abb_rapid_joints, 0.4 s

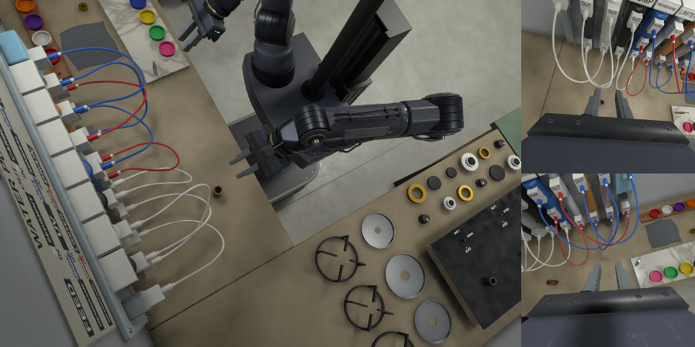R joints -42 -14 -7 116 -46 60 55, 391 -177 1190, 64 -2 -77, -13 -99 -9, 26. L joints -14 -11 5 110 -29 49 30, 431 200 1200, 64 -9 -76, 3 -99 14, 26. Torso joints 522. Base. Camera 661 384 2087, -29 -16 -94, -86 48 18
T_ROB_R: MoveAbsJ [-41.9,-13.7,-6.5,116.0,-45.8,59.8,54.7], vmax, fine, tool0;
T_ROB_R: g_MoveTo 26.0;
T_ROB_L: MoveAbsJ [-14.5,-11.4,4.9,109.9,-28.8,48.9,29.7], vmax, fine, tool0;
T_ROB_L: g_MoveTo 26.0;
Set_torso [521.9];
Set_base [0.0,0.0,0.0];

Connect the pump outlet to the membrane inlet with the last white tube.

T_ROB_R: MoveAbsJ [-41.9,-13.7,-6.5,116.0,-45.8,59.8,54.8], vmax, fine, tool0;
T_ROB_L: MoveAbsJ [-14.3,-17.7,10.1,114.7,-33.5,54.1,36.6], vmax, fine, tool0;
Set_base [-0.2,0.0,0.0];
